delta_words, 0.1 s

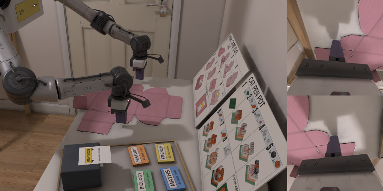R -69 637 903, 0 100 0, -18 0 -98, 0. L -2 636 1267, 0 100 0, -19 0 -98, 0. Base. Camera 1473, 1 51 86, 100 -3 0

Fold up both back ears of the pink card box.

R down 21 away 4 tipaway 0 open 1 L left 4 down 21 away 1 tipaway 0 open 1 B500500500
